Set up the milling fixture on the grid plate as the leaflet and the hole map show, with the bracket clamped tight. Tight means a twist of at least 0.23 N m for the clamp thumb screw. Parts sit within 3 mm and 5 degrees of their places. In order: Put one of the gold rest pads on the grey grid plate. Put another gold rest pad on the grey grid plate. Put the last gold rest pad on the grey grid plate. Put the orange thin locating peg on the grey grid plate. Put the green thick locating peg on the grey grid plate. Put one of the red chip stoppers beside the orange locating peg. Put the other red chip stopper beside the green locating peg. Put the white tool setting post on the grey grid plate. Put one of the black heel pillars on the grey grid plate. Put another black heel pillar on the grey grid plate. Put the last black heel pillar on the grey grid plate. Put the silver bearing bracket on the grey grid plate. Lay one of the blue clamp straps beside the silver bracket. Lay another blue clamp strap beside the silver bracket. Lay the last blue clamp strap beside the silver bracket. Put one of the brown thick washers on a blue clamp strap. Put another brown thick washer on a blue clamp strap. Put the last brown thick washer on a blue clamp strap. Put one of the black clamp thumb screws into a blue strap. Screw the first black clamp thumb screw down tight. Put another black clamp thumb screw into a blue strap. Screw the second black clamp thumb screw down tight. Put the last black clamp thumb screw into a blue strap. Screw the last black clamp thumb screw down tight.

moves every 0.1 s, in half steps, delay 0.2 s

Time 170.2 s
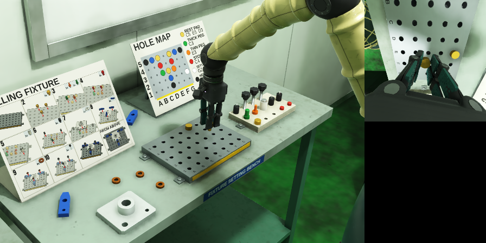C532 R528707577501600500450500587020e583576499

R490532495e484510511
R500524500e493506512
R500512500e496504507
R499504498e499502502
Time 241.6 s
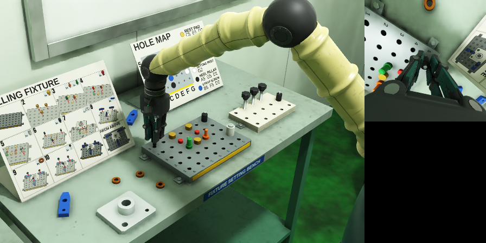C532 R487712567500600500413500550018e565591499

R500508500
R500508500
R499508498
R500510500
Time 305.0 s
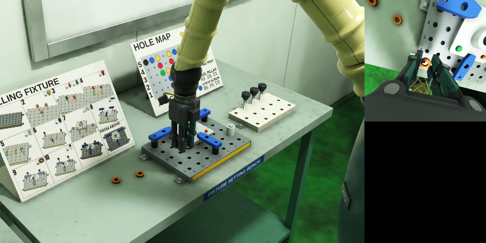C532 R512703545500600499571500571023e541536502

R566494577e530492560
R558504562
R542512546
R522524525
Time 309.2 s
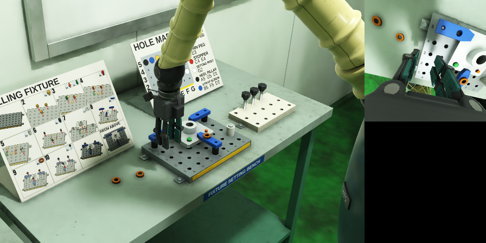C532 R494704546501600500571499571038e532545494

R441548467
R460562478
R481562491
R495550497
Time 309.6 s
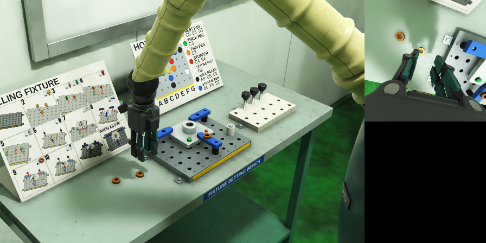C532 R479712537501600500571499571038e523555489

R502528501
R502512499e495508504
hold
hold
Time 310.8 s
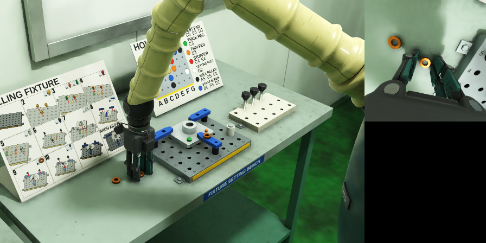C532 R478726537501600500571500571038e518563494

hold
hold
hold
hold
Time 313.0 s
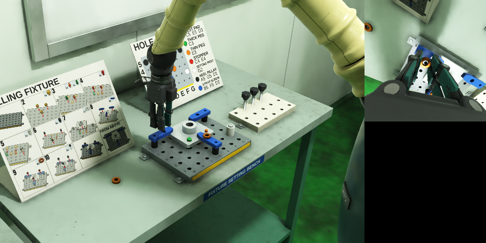C532 R494702572500600500551500586022e536546518

R499524498500500500500
R499512498
hold
hold
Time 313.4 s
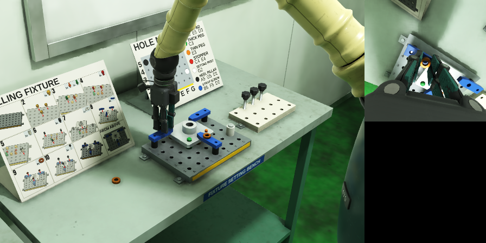C532 R494707574500600500550500586022e534549521

hold
hold
R502502499
R502504499
R502506499
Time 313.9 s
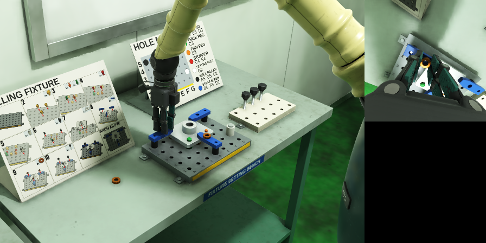C532 R495708574500600500550500586022e534549521

R502506499
R501504498
hold
hold
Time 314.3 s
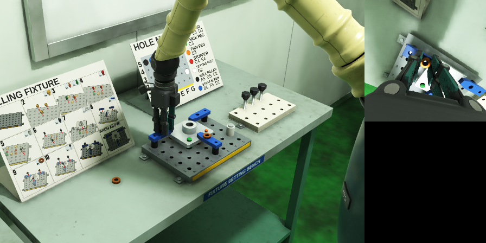C532 R495709574500600500550500586022e534549522

R500500500500500500514
R500500500500500500508
R500498500
hold
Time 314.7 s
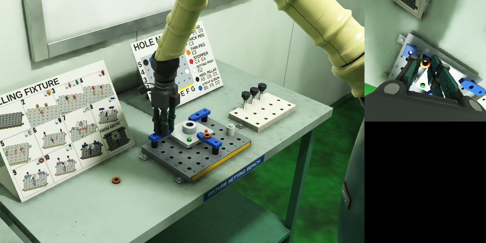C532 R495709573500600500550500586024e534549522

R499494498
R499490498
R496482493
R489476482
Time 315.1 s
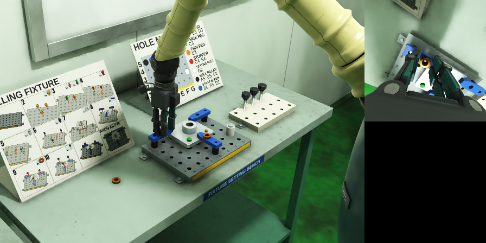C532 R495708573500600500550500586031e534549522

R470478461
R453484439500500500507
R443492425
R438498422e473512429
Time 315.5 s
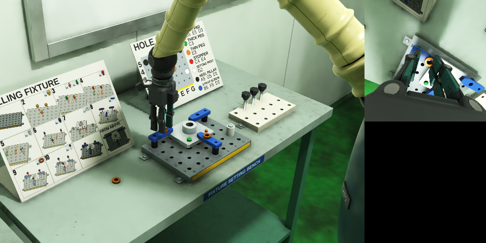C532 R492705570500600500550500586031e534547517

R437500420e473516427
R439502420e476516432
R440502422e480516437
R440506422e481520441
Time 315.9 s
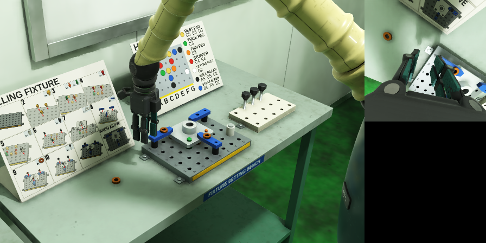C532 R479704553501600500551500586038e529549501

R443518425e476528447
R447530432e473534456
R460548449e470542475
R474562468e471546494
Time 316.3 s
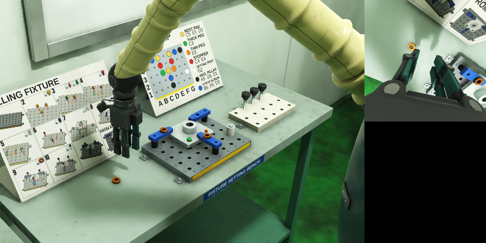C532 R467706536501600500551499586038e524554488

R487560485e475540507
R497546497e483528513
R502526499e491516513
R502512499e496508507
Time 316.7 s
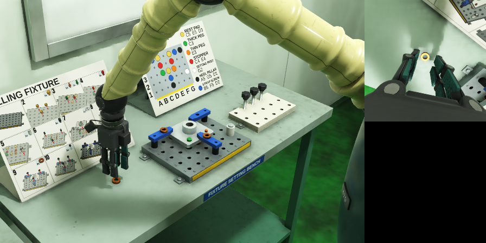C532 R460718528501600500551499586038e518564484

Re499502502
hold
R500500500
hold
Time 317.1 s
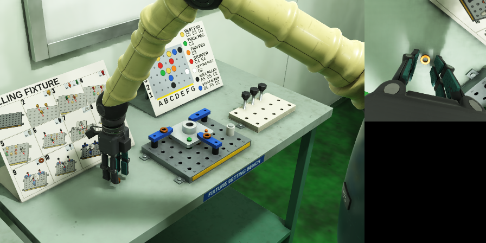C532 R460721528500600500550500586038e516566486

R500502500
R500516500
R500528500
R500524500
R500510500
R502502499
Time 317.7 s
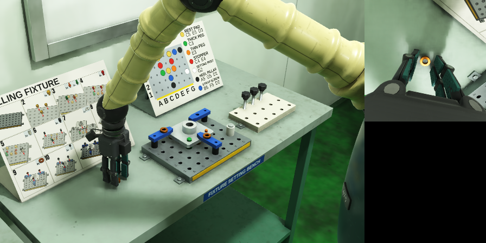C532 R460725528500600500550500586038e515569487

R502500499500500500462
hold
hold
hold
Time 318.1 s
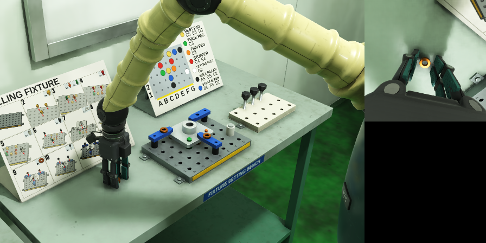C532 R460726529500600500550500586036e515569487

hold
hold
R500468500
R503436503
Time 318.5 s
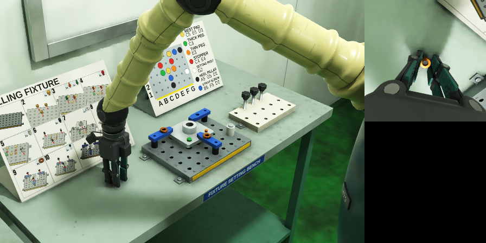C532 R460726529500600500550500586022e515569487

R515412515
R529408529e541434498
R546422551e542438517
R559446568e538450539
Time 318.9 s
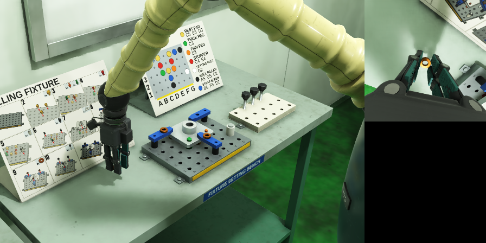C532 R462712531500600500550500586022e519561486

R569472580e533464557
R573488585e527472565
R574494585e526478569
R574494583e528480569
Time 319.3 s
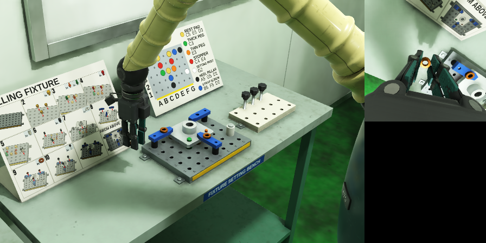C532 R477702548500600500550500586022e529548498

R576496582e530484568
R574494583e532484568
R574496585e533486570
R574496583e535488569
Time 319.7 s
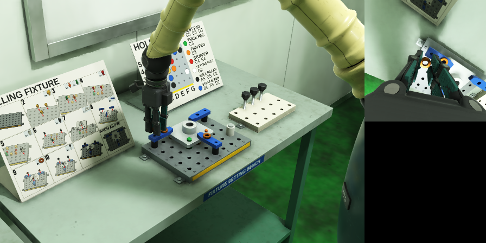C532 R491701564500600499550500586022e534545510

R574496583e538490566
R574494583e539494564
R574496583e539496564
R573500581
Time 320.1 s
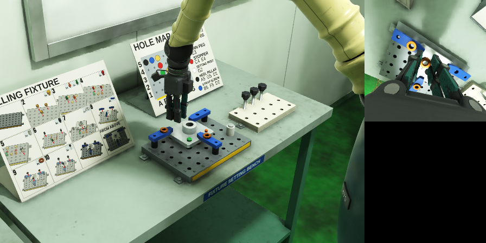C532 R508700585500600499550501586022e545542529

R562508571
R548516557
R528526531
R509532508
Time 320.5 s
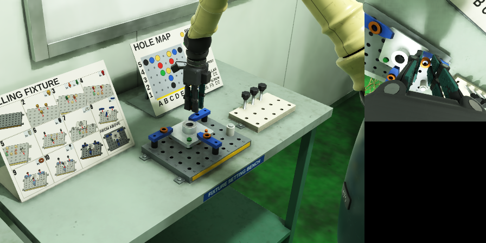C532 R521701599500600499550501586022e551542540

R499524498
R499512496
R501504498
hold
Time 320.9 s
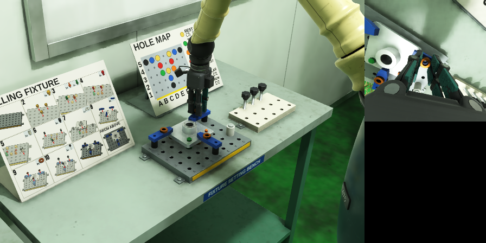C532 R523707602500600500550500586022e551546546

hold
hold
hold
hold
hold
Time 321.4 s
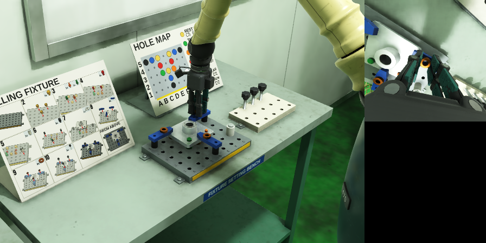C532 R523708602500600500550500586022e551546547

hold
R499500498
R499502496
R501504498
R501506498
hold
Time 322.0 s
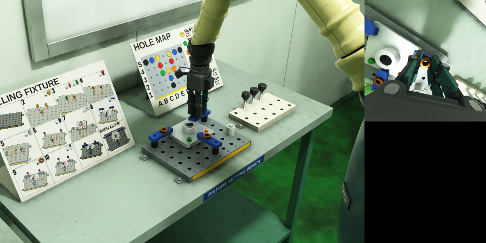C532 R523708601500600500550500586022e551546547

hold
hold
R500498500500500500515
R500498500500500500508
R500496500
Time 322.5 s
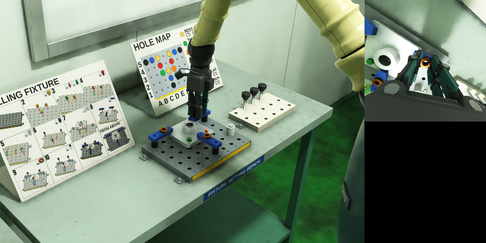C532 R523709601500600500550500586022e550547547

hold
R501494498
R502490499502498499500
R510474505502490499500
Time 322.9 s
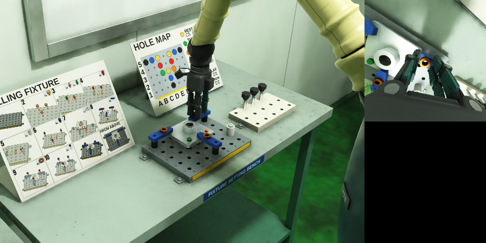C532 R523708601500600500550500586031e551547547

R520460513500482500500
R544460529500472500500
R563468544500464500510
R571478550500462500500e570482546
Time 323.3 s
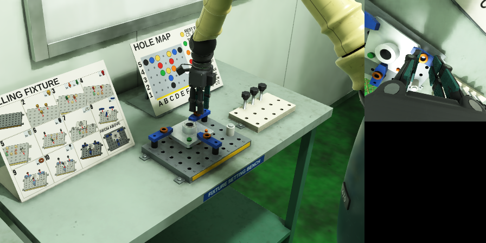C532 R526702604500600500542500591031e557542548

R573486552500462500500e568488547
R573490552500462500500
R573488552500462500500
R575488551502462499500
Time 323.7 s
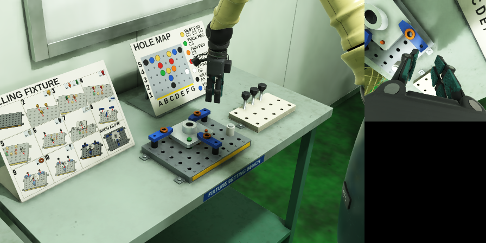C532 R541698615500600500514500599041e573538559

R575490551501462498500
R573490552501464498500
R573490552500464500500
R573492552500462500500
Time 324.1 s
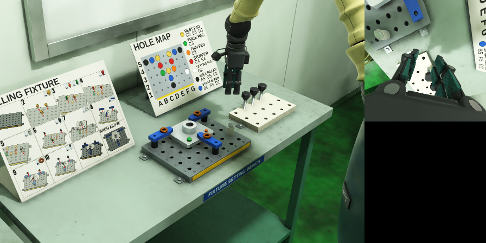C532 R555696625500600500489500599041e586538567

R573496550502462499500e556508528
R563504544502466499500e524510518
R547514532501474498500e503514516
R528526517501484498500e492520517
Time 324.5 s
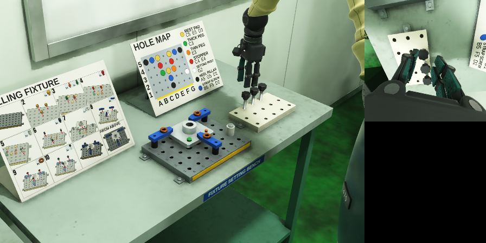C532 R571695637499600500462500592041e602539575

R512532505e489522520
R502524499e492518515
R498510499e495508506
Re498504501
